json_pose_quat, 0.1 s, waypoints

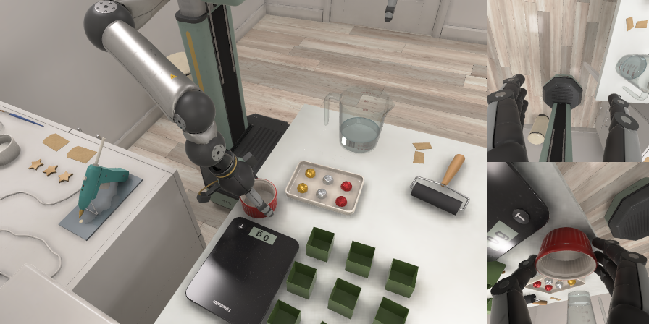R 420 -607 36, 20 32 -93, -86 51 0, 85, tips 0 -55 146, 23 46 147, 0 48 147, -23 46 147. L 559 -34 267, 0 0 -100, 0 -100 0, 126, tips 0 76 145, 23 -74 147, 0 -74 147, -23 -74 147. Camera 728 -1037 720, -42 55 -73, 86 50 -12
{"right": {"position": [0.420, -0.607, 0.036], "rotation": [0.167, -0.485, 0.854, 0.092], "gripper": 0.085, "thumb": [0.000, -0.055, 0.146], "index": [0.023, 0.046, 0.147], "middle": [0.000, 0.048, 0.147], "ring": [-0.023, 0.046, 0.147]}, "left": {"position": [0.559, -0.034, 0.267], "rotation": [0.001, -1.000, 0.000, 0.001], "gripper": 0.126, "thumb": [0.000, 0.076, 0.145], "index": [0.023, -0.074, 0.147], "middle": [0.000, -0.074, 0.147], "ring": [-0.023, -0.074, 0.147]}}

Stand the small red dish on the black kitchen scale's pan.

{"right": {"position": [0.419, -0.607, 0.037], "gripper": 0.067, "thumb": [0.000, -0.031, 0.144], "index": [0.023, 0.034, 0.146], "middle": [0.000, 0.034, 0.146], "ring": [-0.023, 0.034, 0.146]}}
